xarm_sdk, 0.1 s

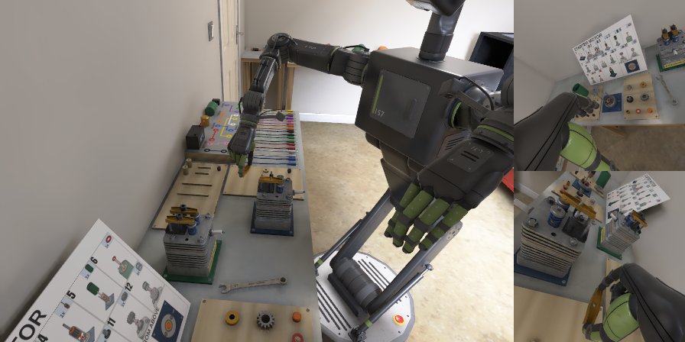R 447 -234 97, -1 -1 -100, 73 68 -1, 38, tips 15 11 124, 15 83 125, 6 45 63, -10 42 56, -22 42 51. L 405 344 339, 0 0 -100, -100 0 0, 96, tips 15 12 123, 21 -106 124, 4 -106 125, -13 -107 122, -28 -104 102. Base. Camera 780 530 652, -36 -74 -56, -90 43 2
right.set_servo_cartesian([447.3, -234.0, 97.0, -179.5, 0.0, 133.0])
right.set_gripper_position(341)
right.move_thumb(15.2, 10.8, 124.2)
right.move_index(14.8, 83.3, 125.2)
right.move_middle(6.4, 45.3, 62.6)
right.move_ring(-10.5, 42.2, 56.0)
right.move_little(-22.0, 41.9, 51.3)
left.set_servo_cartesian([404.6, 343.7, 339.3, 179.9, -0.1, -90.0])
left.set_gripper_position(850)
left.move_thumb(15.0, 12.0, 123.1)
left.move_index(21.1, -105.7, 124.2)
left.move_middle(4.0, -106.2, 125.3)
left.move_ring(-12.6, -106.9, 121.5)
left.move_little(-28.2, -104.4, 102.2)
base.move(0.0, 0.0, 0.0)

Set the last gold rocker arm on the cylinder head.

right.set_servo_cartesian([443.8, -211.8, 115.1, -179.5, 0.0, 121.5])
right.set_gripper_position(207)
right.move_thumb(15.0, 20.9, 124.0)
right.move_index(15.6, 72.6, 124.5)
right.move_middle(6.5, 44.5, 63.1)
right.move_ring(-10.7, 42.4, 55.6)
right.move_little(-21.2, 41.1, 52.1)
left.set_servo_cartesian([404.8, 343.4, 339.3, 179.8, -0.1, -90.0])
